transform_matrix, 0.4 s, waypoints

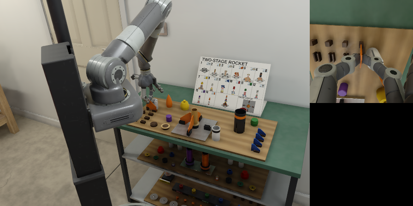R 337 455 90, 0 0 -100, 76 65 0, 0, tips 0 -12 176, 30 114 166, 0 9 178, -30 116 164. Base. Camera -65 -970 912, 26 83 -50, 94 -34 -9
matrix: -0.646 0.764 -0.001 0.337 0.764 0.646 0.003 0.455 0.003 0.001 -1.000 0.090; gripper: 0.000; thumb: 0.000 -0.012 0.176; index: 0.030 0.114 0.166; middle: 0.000 0.009 0.178; ring: -0.030 0.116 0.164
base: 0.000 0.000 0.000

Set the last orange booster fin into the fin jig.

matrix: -0.641 0.768 0.004 0.343 0.768 0.641 0.002 0.443 -0.001 0.004 -1.000 0.130; thumb: 0.000 -0.002 0.172; index: 0.030 0.108 0.170; middle: 0.000 -0.006 0.171; ring: -0.030 0.104 0.172
base: 0.000 0.000 0.001
